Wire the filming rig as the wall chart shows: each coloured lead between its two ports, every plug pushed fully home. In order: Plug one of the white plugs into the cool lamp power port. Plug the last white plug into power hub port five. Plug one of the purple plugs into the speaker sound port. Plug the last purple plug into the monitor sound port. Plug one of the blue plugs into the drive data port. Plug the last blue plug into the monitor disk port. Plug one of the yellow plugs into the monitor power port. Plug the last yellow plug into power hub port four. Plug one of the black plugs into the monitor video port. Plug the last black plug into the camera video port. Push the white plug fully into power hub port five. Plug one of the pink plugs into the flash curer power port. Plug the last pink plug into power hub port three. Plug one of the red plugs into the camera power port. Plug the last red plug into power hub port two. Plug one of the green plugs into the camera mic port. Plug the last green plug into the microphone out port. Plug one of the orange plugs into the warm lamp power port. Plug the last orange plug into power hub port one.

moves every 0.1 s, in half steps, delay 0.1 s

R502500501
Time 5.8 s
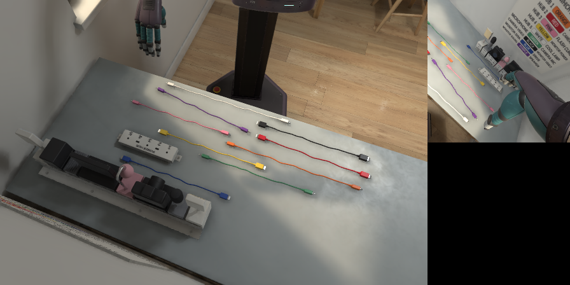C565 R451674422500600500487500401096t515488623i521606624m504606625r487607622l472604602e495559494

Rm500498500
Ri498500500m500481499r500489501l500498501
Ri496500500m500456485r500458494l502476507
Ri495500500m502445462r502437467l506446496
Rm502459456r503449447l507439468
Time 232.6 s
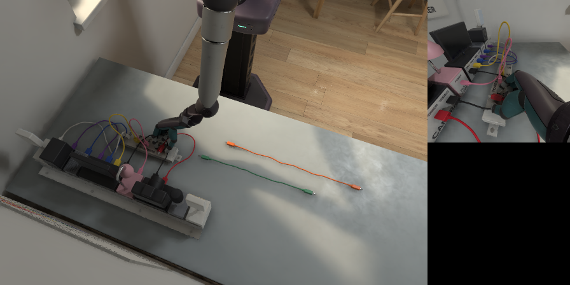C565 R446741359470575441411500545016t515525624i515569625m506544574r490540566l479539560e499623411

R502480501
R507464499
R515452496
R521452492
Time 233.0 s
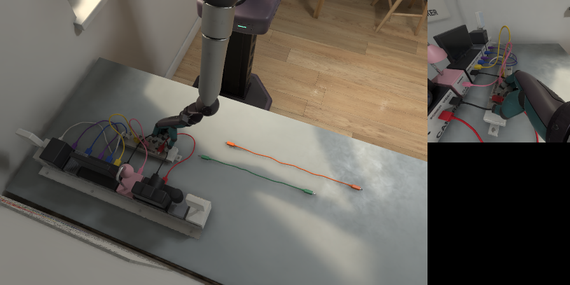C565 R447738359470575441411500545016t515525624i515569625m506544574r490540566l479539560e499621412

R519458491
R513474495
hold
R502496501
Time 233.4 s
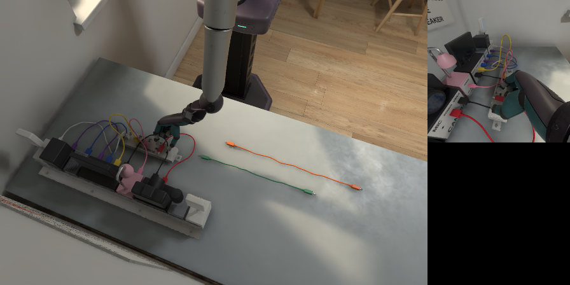C565 R450731357470575441411500545016t515525624i515569625m506544574r490540566l479539560e500616415

hold
hold
R494506504
R488516508
R478530510
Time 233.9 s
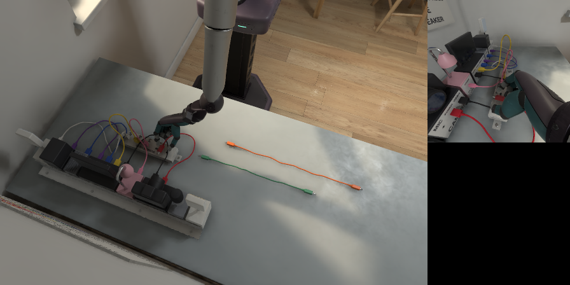C565 R449732357470575441411500545016t515525624i515569625m506544574r490540566l479539560e500616415

R473540512503502499500
R473542512
R478538510
R488528508500500500500e501526487
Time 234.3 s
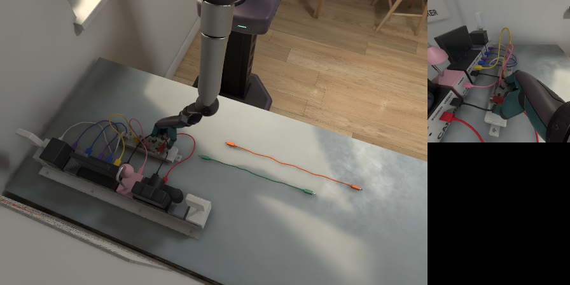C565 R446738359470576442411500545016t515525624i515569625m506544574r490540566l479539560e498620412

R496518505
R499510502
hold
R499500502
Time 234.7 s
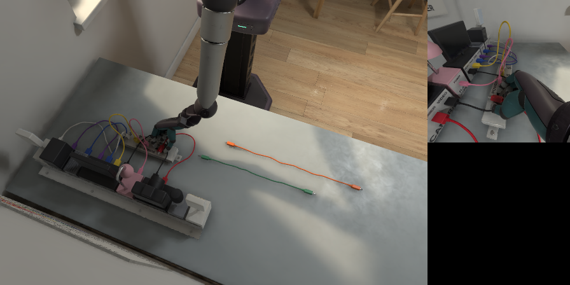C565 R445742359470576442411500545016t515525624i515569625m506544574r490540566l479539560e498624411

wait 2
R499490502
R501480503
R507462499
R516450494
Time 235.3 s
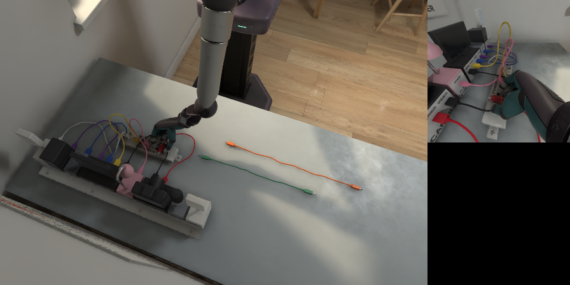C565 R445741359470576442411500545016t515525624i515569625m506544574r490540566l479539560e498623411

R519452491
R521460492
R513476495
hold
